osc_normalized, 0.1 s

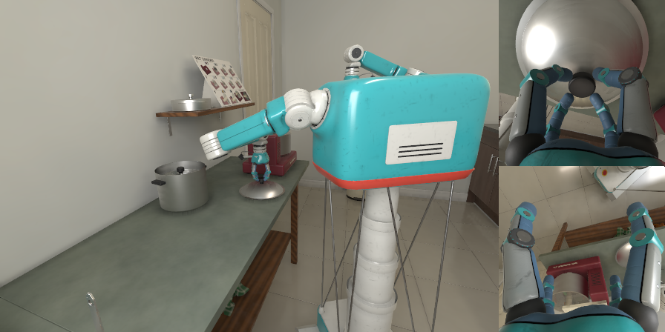R 409 -90 383, 0 0 -100, 0 100 0, 126, tips 0 -73 123, 72 0 123, 0 72 123, -72 0 123. L 390 342 71, 0 -1 -100, 80 61 -1, 38, tips 0 27 122, 24 0 122, 0 -25 122, -25 0 122. Base. Camera -699 521 467, 95 -11 -29, -13 -99 -5

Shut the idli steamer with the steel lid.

[0.000, 0.000, 0.000, 0.000, 0.000, 0.000, -1.00, 0.000, 0.000, 0.000, 0.000, 0.000, 0.000, 0.000, 0.000, 0.000, 0.000, 0.000, 0.000, 0.003, -0.006, -0.016, 0.000, 0.000, 0.000, 0.48, 0.000, 0.000, 0.000, 0.000, 0.000, 0.000, 0.000, 0.000, 0.000, 0.000, 0.000, 0.000, 0.000, 0.000, 0.000]
